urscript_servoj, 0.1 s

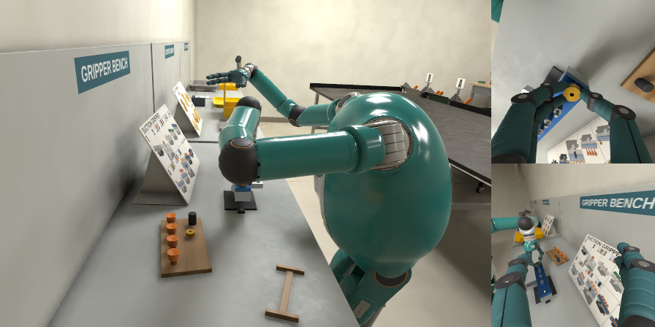R joints 53 59 9 79 -54 85 -140, 523 -285 378, 24 96 -13, 97 -24 3, 126, tips 0 -75 146, 12 74 147, -12 74 147. L joints 85 49 -58 120 -92 93 136, 378 60 123, 4 -12 -99, 67 74 -6, 19, tips 0 18 145, 12 -17 146, -12 -17 146. Torso joints 470. Base. Camera 222 1000 536, 15 -93 -35, -98 -18 5
servoj([0.9304, 1.0225, 0.1631, 1.3737, -0.9392, 1.4862, -2.4419]) # right
rq_move(0) # right
set_thumb([0.000, -0.075, 0.146]) # right
set_index([0.012, 0.074, 0.147]) # right
set_middle([-0.012, 0.074, 0.147]) # right
servoj([1.4868, 0.8497, -1.0179, 2.0960, -1.6072, 1.6188, 2.3717]) # left
rq_move(217) # left
set_thumb([0.000, 0.018, 0.145]) # left
set_index([0.012, -0.017, 0.146]) # left
set_middle([-0.012, -0.017, 0.146]) # left
set_torso([0.470])
set_base([0.000, 0.000, 0.0000])

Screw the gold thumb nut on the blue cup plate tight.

servoj([0.9300, 1.0226, 0.1634, 1.3750, -0.9392, 1.4857, -2.4413]) # right
servoj([1.4932, 0.8458, -1.0241, 2.0907, -1.6040, 1.6198, 1.8965]) # left
rq_move(249) # left
set_thumb([0.000, 0.012, 0.143]) # left
set_index([0.012, -0.015, 0.145]) # left
set_middle([-0.012, -0.012, 0.145]) # left
